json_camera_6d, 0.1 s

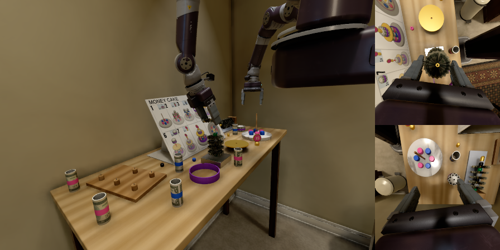R 393 -136 1022, -6 100 1, -85 -6 52, 94. L 88 -21 632, 43 81 40, 51 14 -85, 65. Base. Camera 1097, -7 -98 -21
{"right": {"position": [0.393, -0.136, 1.022], "rotation": [-0.522, -0.025, -0.853, -0.851, -0.057, 0.522], "gripper": 0.094}, "left": {"position": [0.088, -0.021, 0.632], "rotation": [0.742, -0.571, 0.353, 0.511, 0.140, -0.848], "gripper": 0.065}, "base": [0.000, 0.000, 0.000]}

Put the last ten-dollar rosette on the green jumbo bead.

{"right": {"position": [0.393, -0.136, 1.022], "rotation": [-0.522, -0.025, -0.853, -0.851, -0.057, 0.522], "gripper": 0.094}, "left": {"position": [0.102, -0.020, 0.640], "rotation": [0.738, -0.577, 0.349, 0.512, 0.141, -0.848], "gripper": 0.061}, "base": [0.000, 0.000, 0.000]}
